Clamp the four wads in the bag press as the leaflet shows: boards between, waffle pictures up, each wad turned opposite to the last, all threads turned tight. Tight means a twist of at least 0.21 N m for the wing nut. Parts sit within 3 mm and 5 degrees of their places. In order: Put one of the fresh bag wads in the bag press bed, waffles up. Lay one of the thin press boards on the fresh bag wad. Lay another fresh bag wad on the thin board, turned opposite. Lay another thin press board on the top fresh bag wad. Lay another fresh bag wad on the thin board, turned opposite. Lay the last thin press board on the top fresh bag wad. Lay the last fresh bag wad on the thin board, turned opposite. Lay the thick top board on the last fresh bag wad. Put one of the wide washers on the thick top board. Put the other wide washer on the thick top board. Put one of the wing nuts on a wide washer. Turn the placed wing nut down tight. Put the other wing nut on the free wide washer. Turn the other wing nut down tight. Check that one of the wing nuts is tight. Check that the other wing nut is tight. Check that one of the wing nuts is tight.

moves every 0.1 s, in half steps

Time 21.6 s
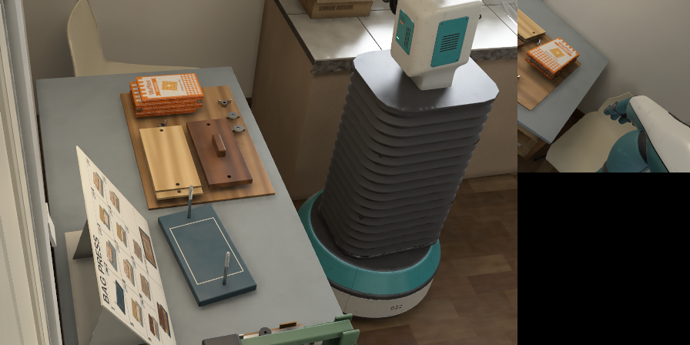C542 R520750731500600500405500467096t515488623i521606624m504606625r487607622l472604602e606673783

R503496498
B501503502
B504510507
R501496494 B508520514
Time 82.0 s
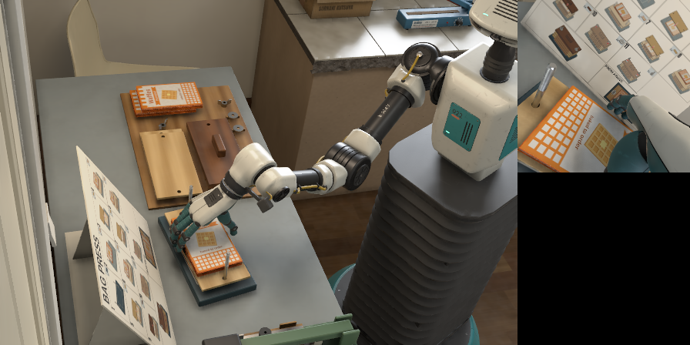C542 R505798520499600500410499457096t515478618i521615618m504617619r487616616l473612597e588779573

R508500502
R511498503
R512496504
R511496503
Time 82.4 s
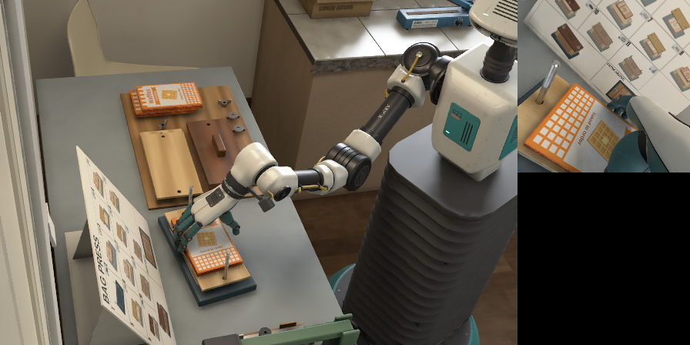C542 R506798520500600500410500457096t515478618i521616618m504617619r487616616l473612597e589779573

hold
hold
R499496498
R493496497
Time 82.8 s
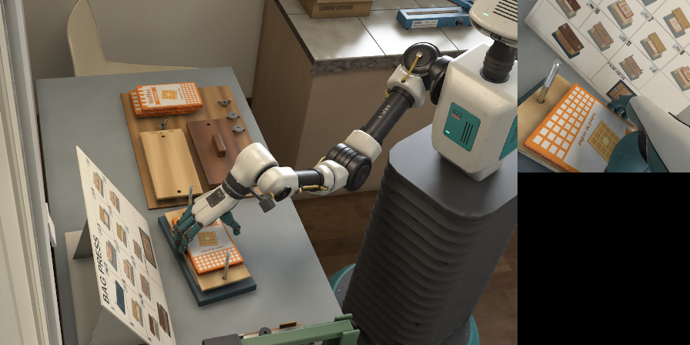C542 R506798520500600500410500457096t515478618i521616618m504617619r487616616l473612597e589780573

R493496497
hold
hold
hold
R503472501t500502501m500499500l499501499
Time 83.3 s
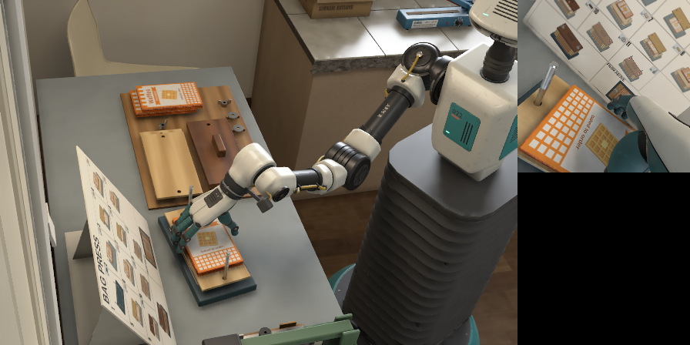C542 R505798520500600500410500457096t515478618i521616618m504617619r487616616l473612597e588779573

R503448501t500507502i500497501m500498500
R502418499t500502501i500499500m500499500
R503404501t500504502i500498501m500499501
R500390504t500506502i500497501m500498501
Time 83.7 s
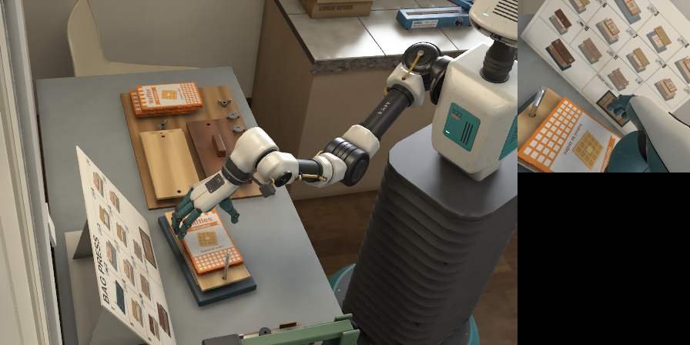C542 R505785520500600500410500457096t515482619i521614619m504616619r487616616l472610598e586772571

R498392515500502500500t500507503
R486416549500504500500t500494497i500502499m500501500
R473450585500506500500t500492497
R463480608500506500500m500501500
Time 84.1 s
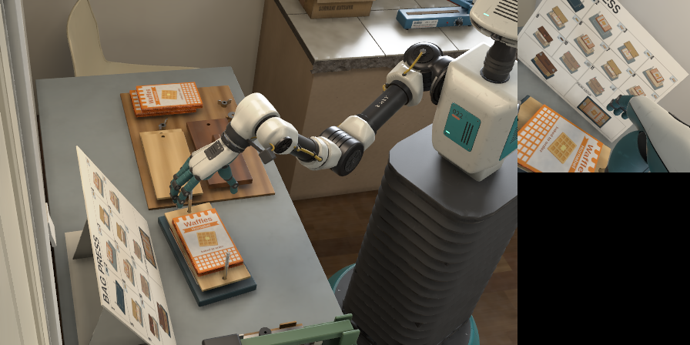C542 R502769529500600500409500459096t515481619i521614619m504615620r487616616l472610598e579766572

R461492611500506500500i500501500
R462498610502506499500
R464500609500506500500
R464510609500506500500
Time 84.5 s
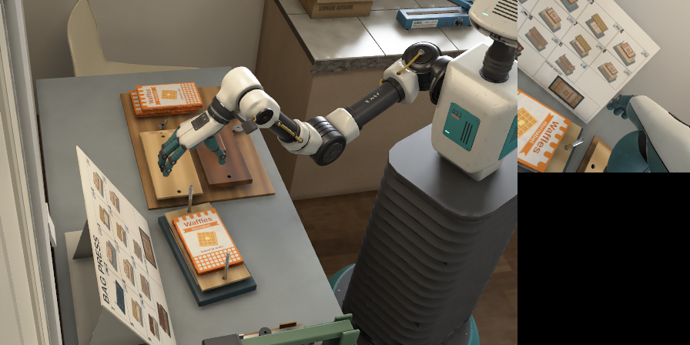C542 R493769551500600500407500463096t515479618i521615619m504615620r487616616l472610598e571770586

R465522606500508500500
R464534605501508502500
R466542601501506502500
R466544601500506500500
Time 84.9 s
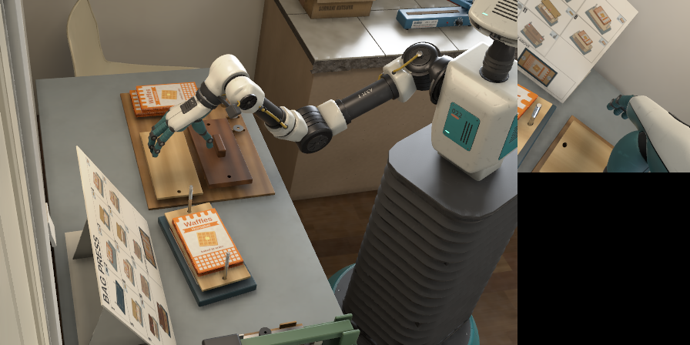C542 R485775572500600500406500467096t515479618i521615619m504615620r487616616l472610598e566776604

R467544598500506500500
R471540586500506500500
R478538570
R486536549501504502500
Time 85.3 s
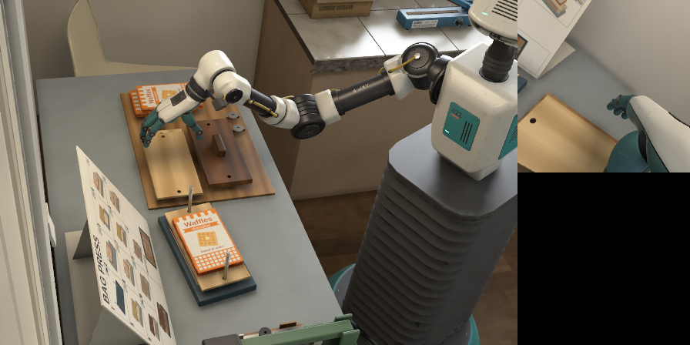C542 R479785590500600500405500470096t515479618i521615619m504615620r487616616l472610598e565779621

R492534533
R498520515
R501506506
R503498501
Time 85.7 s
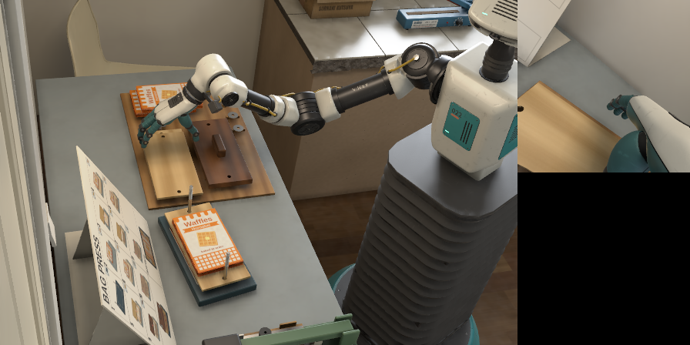C542 R477790594500600500404500472096t515479618i521615619m504615620r487616616l472610598e566781626

hold
hold
R507510484499500498500
R509524473500500496500
R509538473
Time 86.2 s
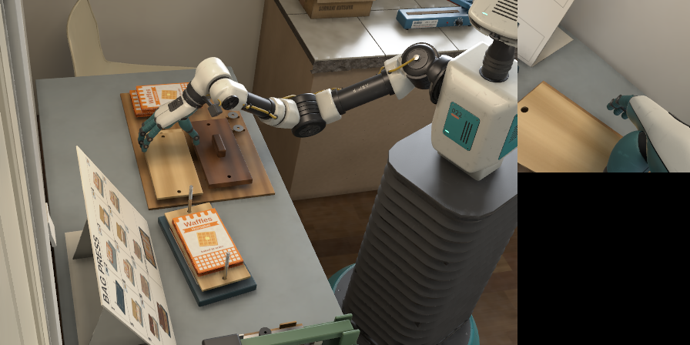C542 R478793592501600500404501472096t515479618i521615619m504615620r487616616l472610598e566782623

R507540484
R506540494
R504532500
R504526500
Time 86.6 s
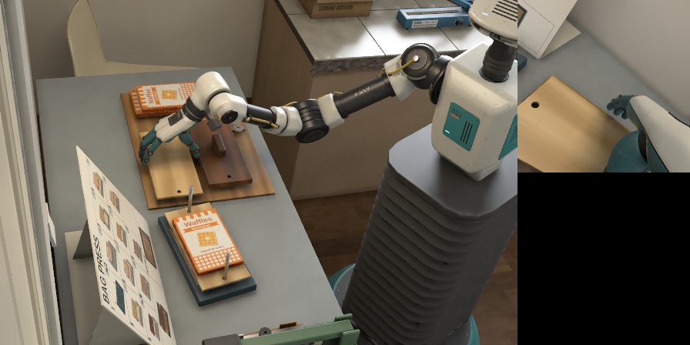C542 R478801590502600500404502472096t515479618i521615619m504615620r487616616l472610598e569785623

R503518498
R503514501
R503510501
hold
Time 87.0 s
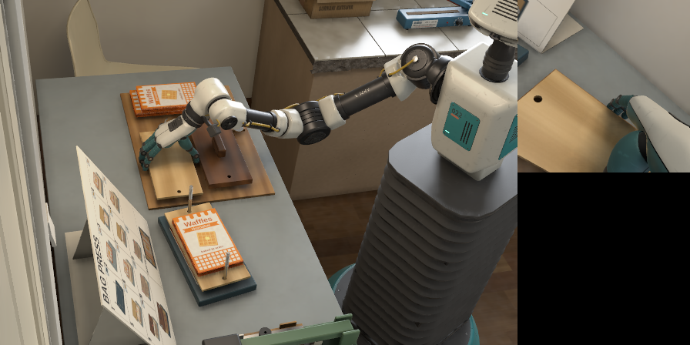C542 R478805590502600500404502472096t515479618i521615619m504615620r487616616l472610598e570787623

hold
hold
Rt500504503i500496503m500495503r500495503l500497502
hold
Rt500505502i500495503m500495503r500495503
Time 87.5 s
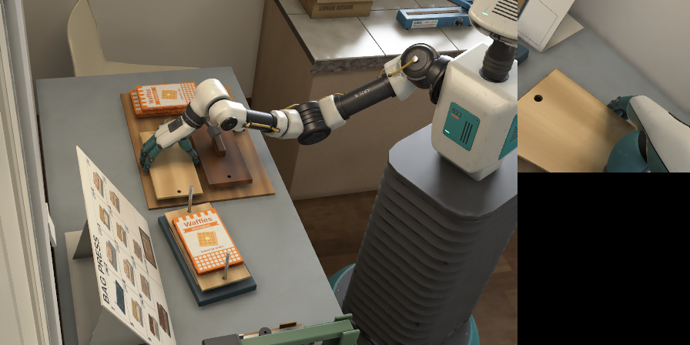C542 R478805589502600500404502472096t515481620i521613621m504612622r487612619l473606601e570787623

Rt500505501i500498500m500501499r500496502l499500500
Rt500509502i500496501m500500499
Rr500498500
Rt500508502i500495502m500499500r500498501
Rl500501499
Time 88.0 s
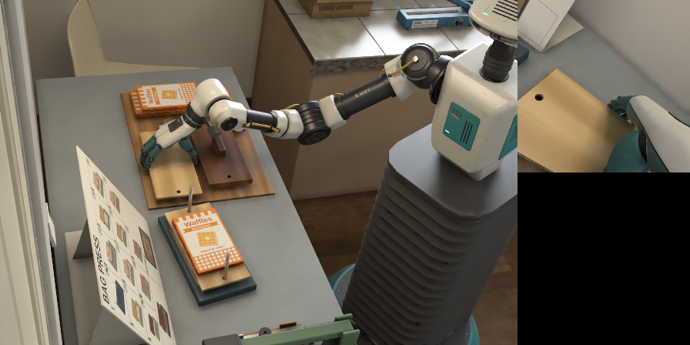C542 R479805590502600500404502472096t516485621i521613620m504612621r487612619l472604602e570787623

Rt499505502i499493503m500498501r501497501
Rr501496501
hold
Rt499507502i500495502m500499500r500498501
R504494500
R504490500
R503484501
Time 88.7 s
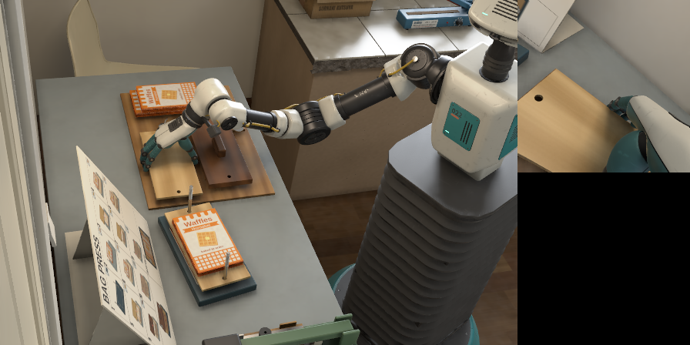C542 R479805589502600500404502472096t515484621i521613621m504612622r487611620l473602604e570787623

R503478501
R503472501
R503466501
R502458499
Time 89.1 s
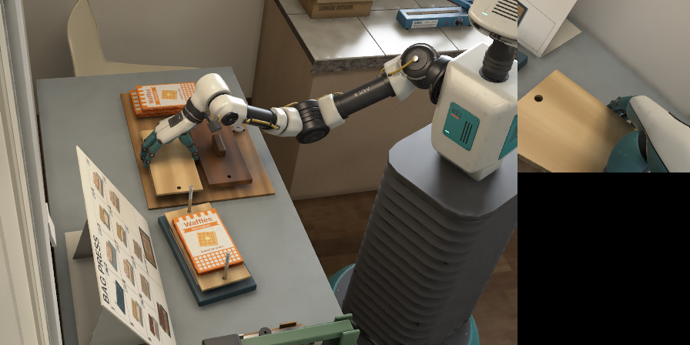C542 R478800590502600500404502472096t515484621i521613621m504612622r487611620l473602604e569785623

R502450499
R502434499
R503416501
R504400500
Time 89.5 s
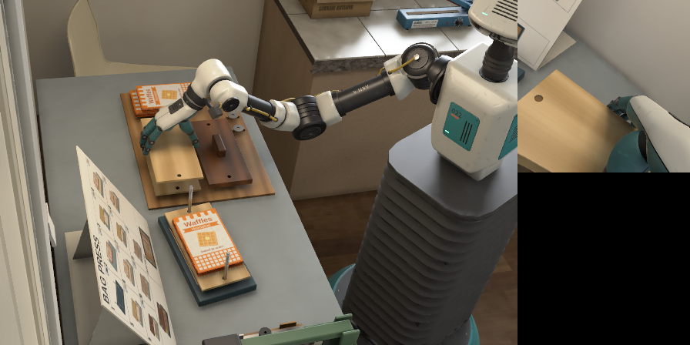C542 R478789589502600500404502472096t515484621i521613621m504612622r487611620l473602604e565780621

R505392497
R511402477
R523426446500496500500
R532456419500494500500
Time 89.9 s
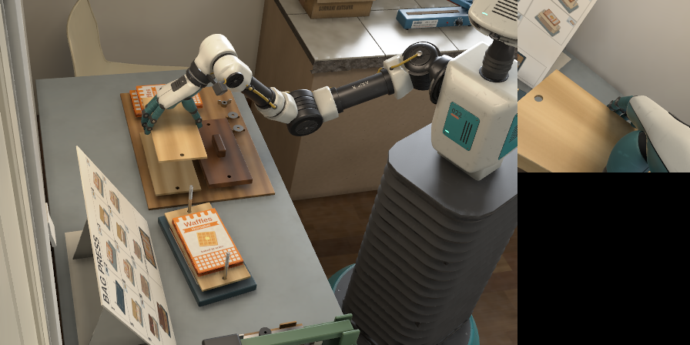C542 R480770585502600500404501471096t515484621i521613621m504612622r487611620l473602603e561771612

R539478403500494500500
R541490399500494500500
R542494397500494500500t498506501i500494502r500496501l499503498
R541496399500494500500
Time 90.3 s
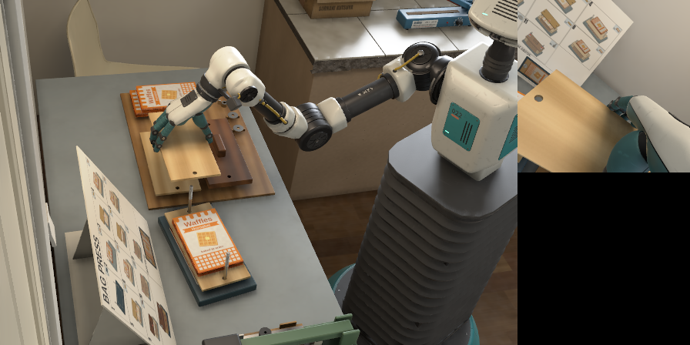C542 R488768565502600500406502467096t515484621i521613620m504612622r487611620l473602603e566770596

R541496399499492503500
R540496398499492503500
R542496397500494500500
R542496397500494500500
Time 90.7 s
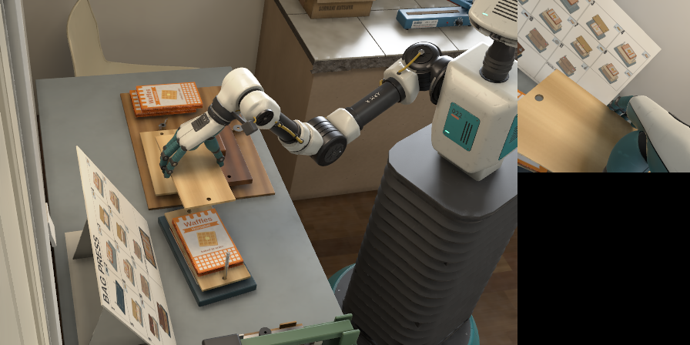C542 R496768544501600500407501462096t515485621i521613620m504612622r487611619l473602604e573768581

R541496399498494501500
R538500406498494501500
R532502419498494501500
R526512439
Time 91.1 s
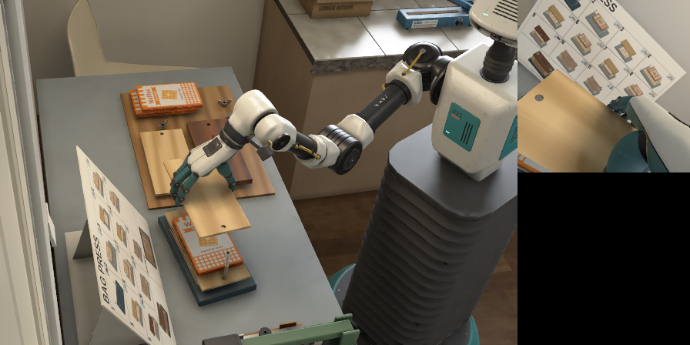C542 R503769525501600500409501459096t515485621i521613620m504612622r487611619l473602604e580765571

R518522461501496502500
R512522478
R506512491
R503500498498500501500
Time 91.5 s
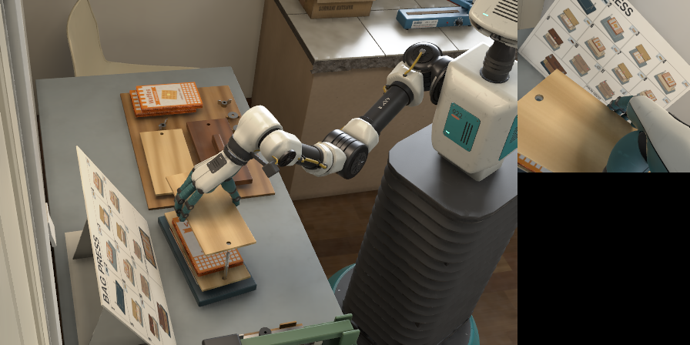C542 R505773520500600500410500457096t515485621i521613620m504612622r487611619l473602603e583766569

hold
Rt498504501i501493503m500498501r500497501
hold
R503506501501500497500
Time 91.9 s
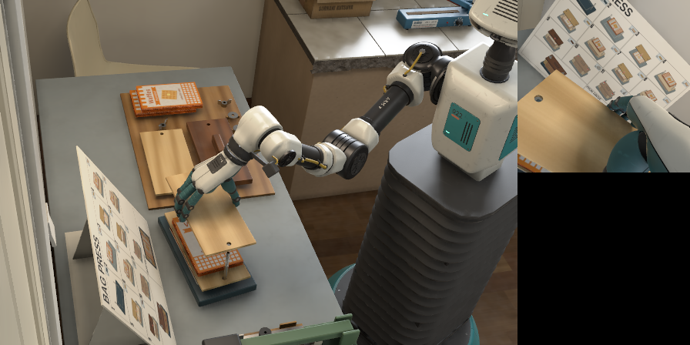C542 R505773520500600500410500457096t515484621i522613621m504612622r487611619l473602603e583766569

R503514501
R503518501501500497500
R504514500501500497500
R504510500
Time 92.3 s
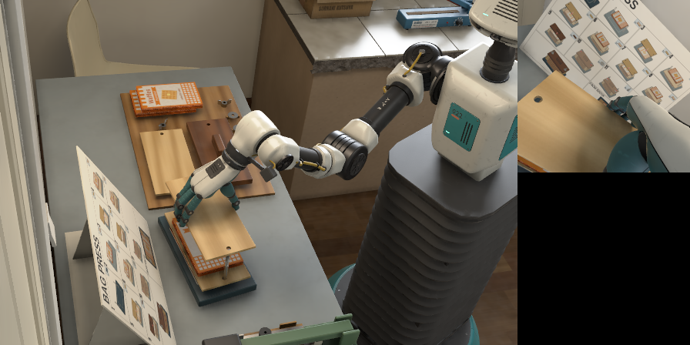C542 R505777520502600500410502457096t515484621i522613621m504612622r487611619l473602603e583767569

R504508500
R503506501
R503506501
R503506501
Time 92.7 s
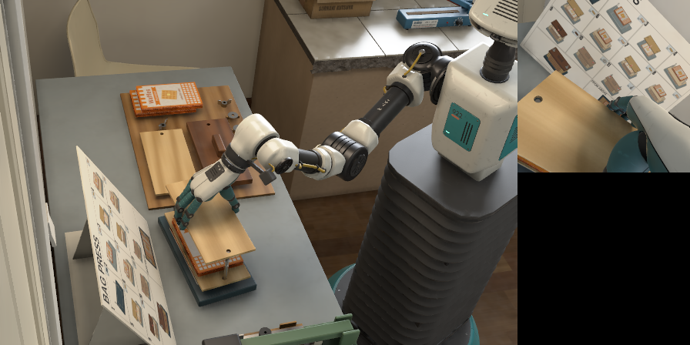C542 R505779520503600500410503457096t515484621i522613621m504612622r487611619l473602603e584768570

R503506501
hold
hold
Rt500505501i499493502
